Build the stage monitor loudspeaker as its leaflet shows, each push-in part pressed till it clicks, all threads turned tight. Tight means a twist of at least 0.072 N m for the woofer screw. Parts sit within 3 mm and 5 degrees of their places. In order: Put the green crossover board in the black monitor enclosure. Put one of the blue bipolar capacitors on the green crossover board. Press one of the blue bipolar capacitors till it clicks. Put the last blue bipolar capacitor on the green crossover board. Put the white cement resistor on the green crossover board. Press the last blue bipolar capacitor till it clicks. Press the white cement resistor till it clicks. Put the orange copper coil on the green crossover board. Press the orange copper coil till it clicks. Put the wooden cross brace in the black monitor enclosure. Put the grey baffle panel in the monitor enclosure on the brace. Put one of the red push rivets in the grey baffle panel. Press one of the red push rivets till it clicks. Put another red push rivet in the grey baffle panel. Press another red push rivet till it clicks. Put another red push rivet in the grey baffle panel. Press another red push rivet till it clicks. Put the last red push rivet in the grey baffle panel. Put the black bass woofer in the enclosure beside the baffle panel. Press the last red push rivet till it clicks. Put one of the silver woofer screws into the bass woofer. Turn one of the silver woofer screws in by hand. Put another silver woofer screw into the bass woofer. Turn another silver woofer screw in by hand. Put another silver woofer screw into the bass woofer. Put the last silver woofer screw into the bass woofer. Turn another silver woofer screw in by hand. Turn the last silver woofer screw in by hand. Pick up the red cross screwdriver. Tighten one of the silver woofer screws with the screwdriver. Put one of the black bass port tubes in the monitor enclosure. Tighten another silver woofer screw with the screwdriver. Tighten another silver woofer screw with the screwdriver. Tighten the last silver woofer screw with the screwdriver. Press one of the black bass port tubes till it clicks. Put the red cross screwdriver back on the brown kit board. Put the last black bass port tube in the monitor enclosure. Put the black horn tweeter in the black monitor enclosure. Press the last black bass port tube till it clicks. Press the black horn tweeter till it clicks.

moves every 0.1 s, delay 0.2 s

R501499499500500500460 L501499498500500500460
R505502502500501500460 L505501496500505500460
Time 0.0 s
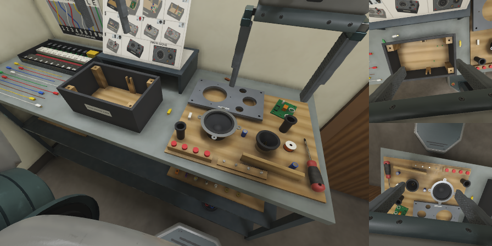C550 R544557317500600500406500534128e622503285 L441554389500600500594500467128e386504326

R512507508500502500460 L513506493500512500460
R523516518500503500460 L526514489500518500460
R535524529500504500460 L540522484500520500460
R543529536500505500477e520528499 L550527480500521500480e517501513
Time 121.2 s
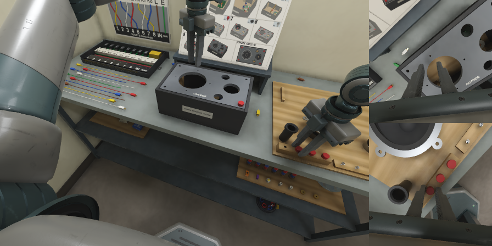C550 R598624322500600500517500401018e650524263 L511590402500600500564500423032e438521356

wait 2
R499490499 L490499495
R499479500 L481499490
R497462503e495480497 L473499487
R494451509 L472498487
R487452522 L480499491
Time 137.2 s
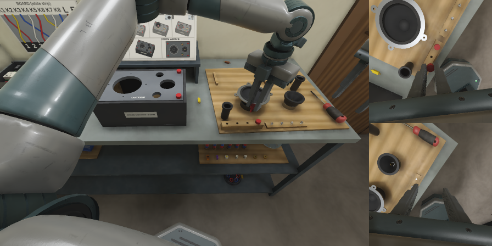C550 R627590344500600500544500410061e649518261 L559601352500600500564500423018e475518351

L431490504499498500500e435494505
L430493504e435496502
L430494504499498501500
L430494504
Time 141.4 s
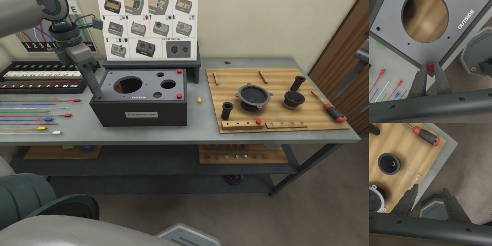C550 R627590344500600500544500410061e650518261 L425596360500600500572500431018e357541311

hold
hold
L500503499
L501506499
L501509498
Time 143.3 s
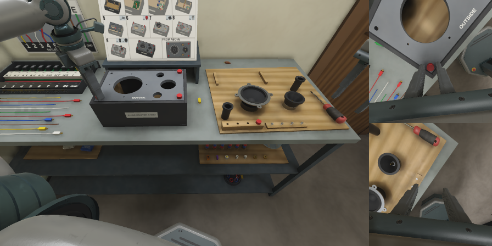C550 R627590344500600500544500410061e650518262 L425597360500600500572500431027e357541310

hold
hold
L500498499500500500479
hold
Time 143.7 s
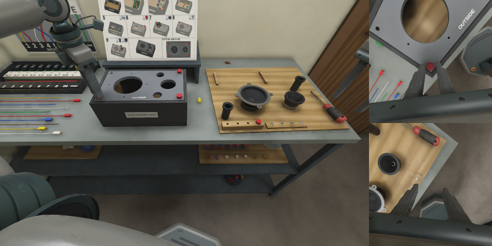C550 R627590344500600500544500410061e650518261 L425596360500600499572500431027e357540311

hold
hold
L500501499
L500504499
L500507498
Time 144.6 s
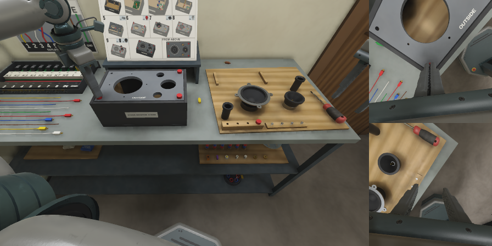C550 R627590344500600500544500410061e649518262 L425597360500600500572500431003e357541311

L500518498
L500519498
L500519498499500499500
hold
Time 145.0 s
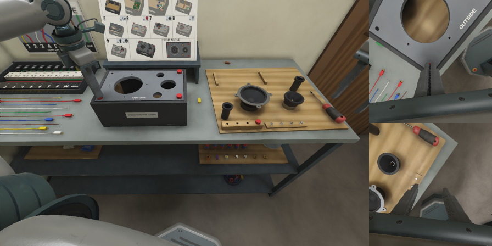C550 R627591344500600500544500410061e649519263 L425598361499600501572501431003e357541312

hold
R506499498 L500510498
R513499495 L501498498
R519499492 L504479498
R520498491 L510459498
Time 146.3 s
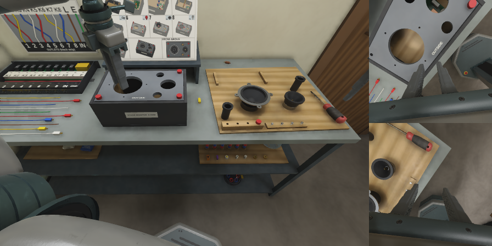C550 R635590341500600500544500410061e652520257 L452585359499600499572500431032e372526325

L564510495e555484533
L564509496e557485530
L564509495e559488528
L565509495e561491526
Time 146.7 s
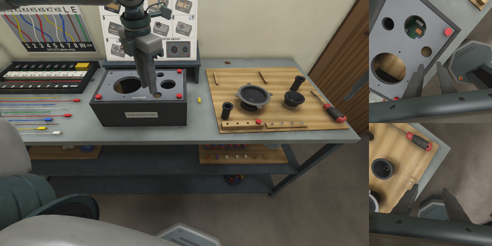C550 R635590341500600500544500410061e652520257 L475589358499600499572500431032e390519338

L565509495e563493523
L564508495e564495520
L564509495e564498517
L564508496e564500514
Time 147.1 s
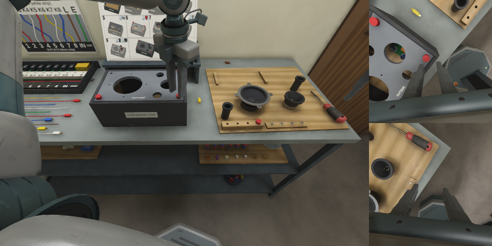C550 R635590341500600500544500410061e652519257 L498592356499600499572500431032e411514347

L564509496e565502511
L563509496
L563509495
L563509495
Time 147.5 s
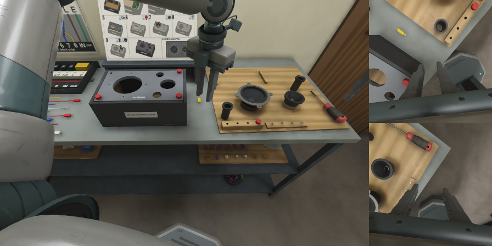C550 R634590341500600500544500410061e652519257 L518595355499600499572500431032e434513352

L564508495e564509499
L563509496e564509495
L563509496
L562510496
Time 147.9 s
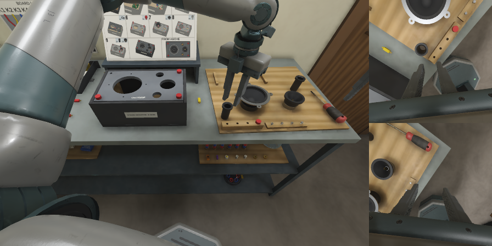C550 R634590341500600500544500410061e652519257 L543598354499600499572500431032e457516354

L560513496
L554518497
L536523498e538520491
L517524499
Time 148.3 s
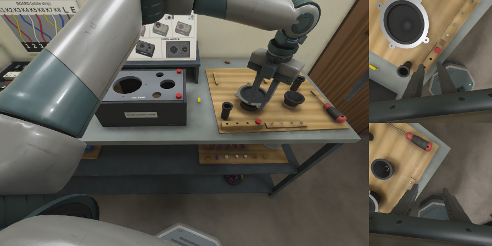C550 R634590341500600500544500410061e651519257 L565603353499600499572500431032e479520350

L503516500
L498508500
hold
hold
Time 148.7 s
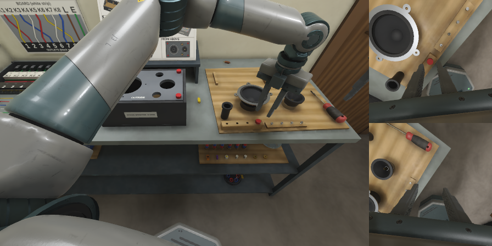C550 R634590341500600500544500410061e651519257 L572610353500600499572500431032e489526348

hold
hold
hold
hold
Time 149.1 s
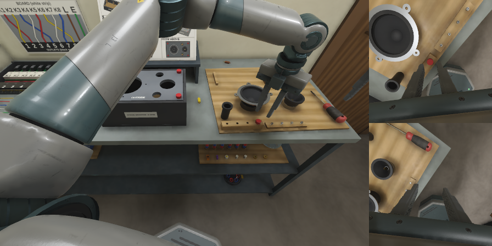C550 R634590341500600500544500410061e651519257 L572610353500600500572500431032e489526349

L497498500
hold
hold
L498499499
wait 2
L499506499
L499513499
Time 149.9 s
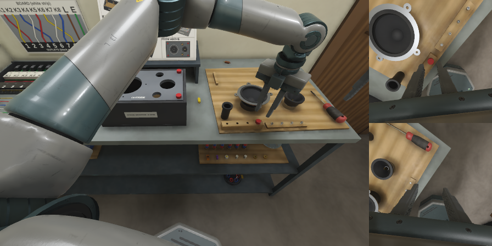C550 R634590341500600500544500410061e651519257 L572610353500600500572500431032e488526349

L499524499
L499530499
L499530499
L499523499
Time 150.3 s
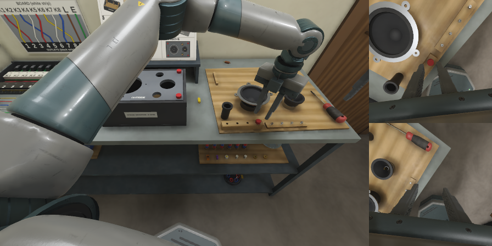C550 R634590341500600500544500410061e651519257 L572614353500600500572500431032e488528349

L499513499
hold
hold
hold
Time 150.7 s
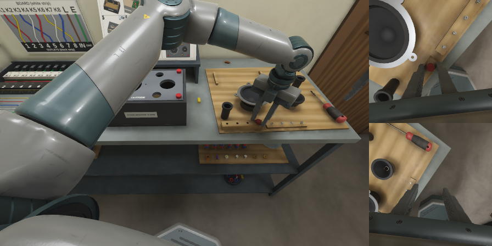C550 R634590341500600500544500410061e651519257 L572623352500600499572500431032e489534350

L499499500500500500468
Le503498498
hold
hold
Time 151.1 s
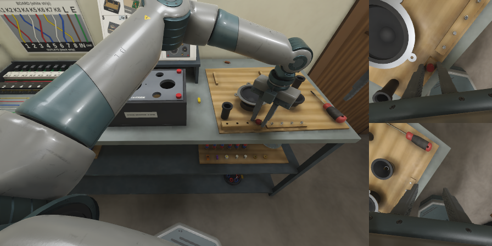C550 R634590341500600500544500410061e651519257 L572624353500600500572500431019e489534350

hold
hold
R503499494 L498490499
R508499487 L498479499
R518499475 L497462500
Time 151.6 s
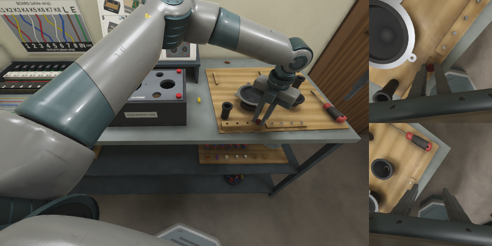C550 R634590341500600500544500410061e651519257 L572624353500600500572500431018e490533350

R526498465 L495450501500501500500
R531498458 L486445507500502500500
R531498458e515507461 L475448514500502500500e475473502
R525499466 L462459523500502500500e465478506
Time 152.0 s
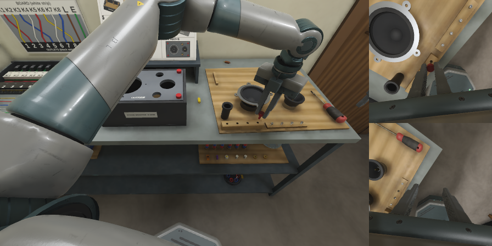C550 R641590332500600500544500410061e655521249 L571611353500600500572500430018e488528349

R517498476 L454469527500503500500e458484509
R508499487 L449477530e455491510
L448479531500503500500e455493509
L448480531e456495507
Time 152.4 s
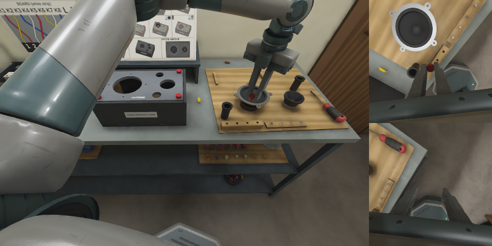C550 R650590321500600500544500410061e660523237 L558597361500600500570500428018e476519351

L448480530500503500500e457497506
L448480530e458496504
L450481529500503501500e462497502
L458485524e471498501
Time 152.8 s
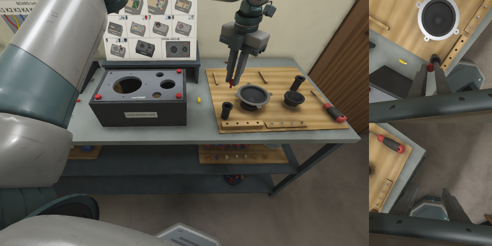C550 R651590320500600500544500410061e660524235 L541590372501600500567499426018e459516354

R499499499 L470489517e480500500
L483493509500501500500e490500500
hold
hold
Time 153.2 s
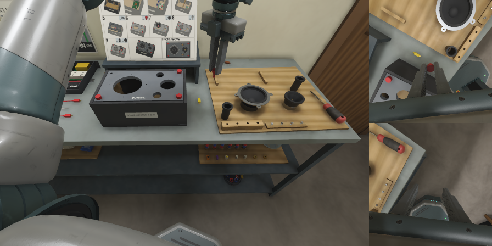C550 R651590320500600500544500410061e661524235 L527585380500600500566500425018e446515354

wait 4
L499500499
hold
hold
L499499499
hold
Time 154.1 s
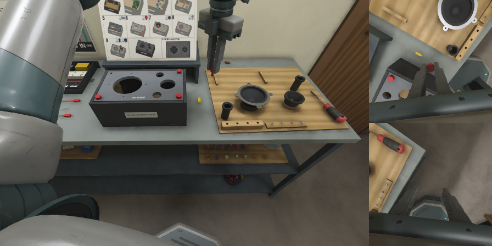C550 R651590320500600500544500410061e660524235 L526585381500600500565500424018e445515354

hold
L499499499 B501503504
B503510516
B506521533
B508531549
B510539561
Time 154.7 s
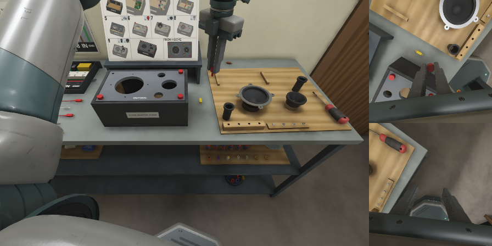C550 R651591320500600500544500410061e659524236 L526585381500600500565500424018e444515355

B510543568
B510544568
B509540563
B508534553
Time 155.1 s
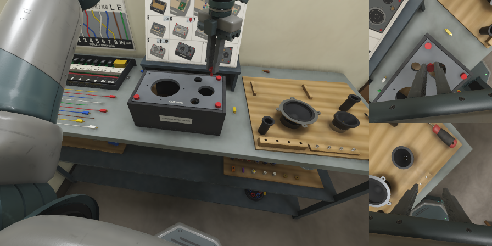C550 R650590320500600500544500410061e660523235 L526585381500600499565499424018e444515353

B506524540
B504513523
hold
hold
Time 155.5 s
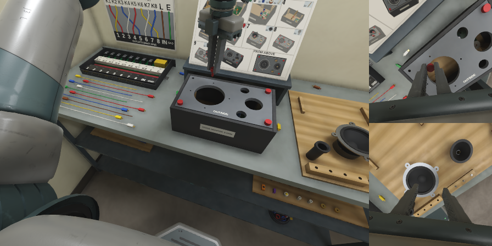C550 R651590320500600499544499410061e662524234 L527585380501600499565499424018e446514353

hold
hold
hold
hold
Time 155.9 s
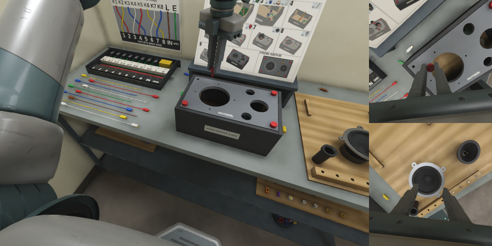C550 R651591320500600500544500410061e660524235 L526585380500600500565500424018e444515354

hold
hold
hold
hold
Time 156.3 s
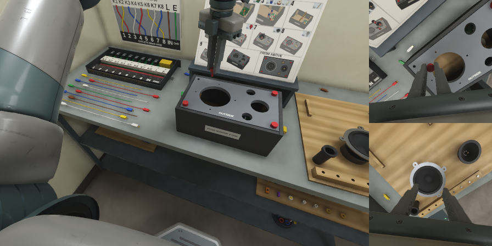C550 R651590320500600500544500410061e661524235 L527585380500600500565499424018e445515354

hold
R496503501
R495510503
R493521505
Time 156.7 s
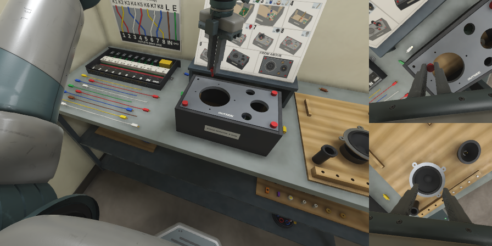C550 R651590320500600500544500410061e660524235 L527585380500600500565500424018e445515354

R493529506
R495528503
R497521501
R498511499
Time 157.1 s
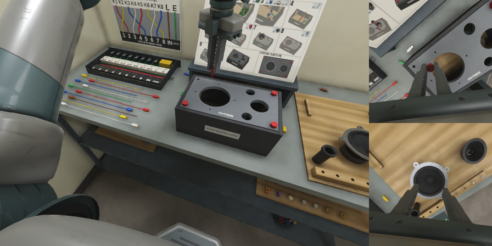C550 R649597322500600500544500410061e661526237 L527585380500600500565500424018e445515354

hold
hold
hold
R499506500
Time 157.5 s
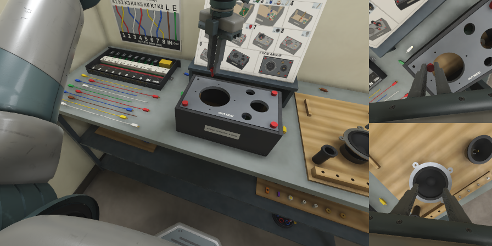C550 R649603322500600500544500410061e661528238 L527585380500600500565500424018e445515354

R500514500
R500524500
R499530500
R499529499e500508507
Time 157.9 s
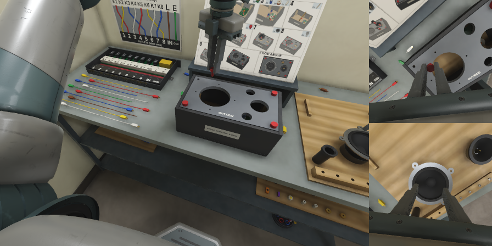C550 R649606322500600500544500410061e661529238 L527585380500600500565499424018e445515354

R499523499e500506505
R499512499
R498505499
hold
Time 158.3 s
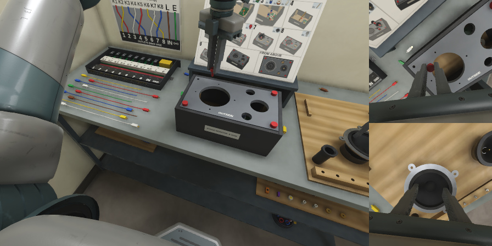C550 R649616322500600500544500410061e662532239 L527585380500600500565499424018e445515354

hold
hold
R499498500500500500523
R499497500
hold
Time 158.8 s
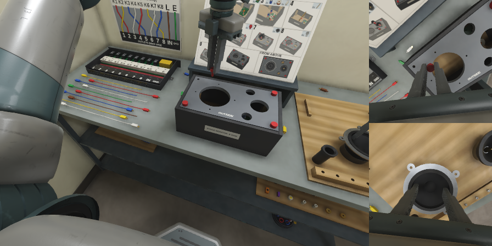C550 R649617322500600500544500410061e662533239 L527585380500600500565499424018e445515354

R499496500
hold
hold
hold
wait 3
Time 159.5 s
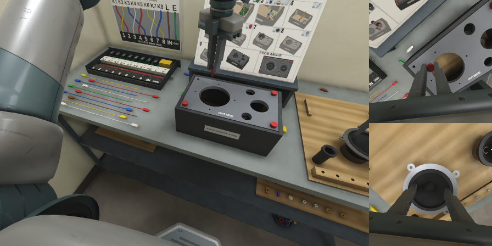C550 R649617322500600500544500410070e662533239 L526585380500600500565499424018e445515354

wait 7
R497487499 L491498504
R494476501 L483497511
R479466506 L470500520
R461463512 L463504525
R448464517 L469513520
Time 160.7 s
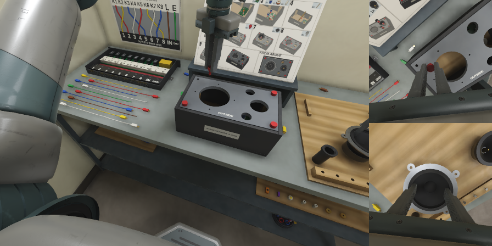C550 R648612323500600500544500410070e661532239 L523584383500600500565500424018e443515354

R442466520e483476533 L482518512e493510503
R441469519e480475536 L494516503
R441470519
R441470519
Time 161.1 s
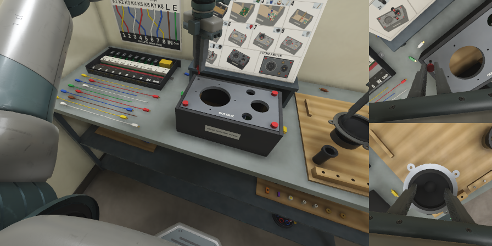C550 R631601328500600500544500410070e658525246 L515589389501600499565499424018e436519354

R440469519
R440469520
R440469520e468476538
R440470520500501500500
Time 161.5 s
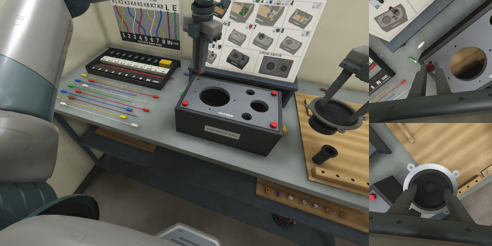C550 R610591335500600500544500410070e650517258 L515591389500600500565500424018e436519355

R440469519
R440470519 L499499498
R441470519
R441474519
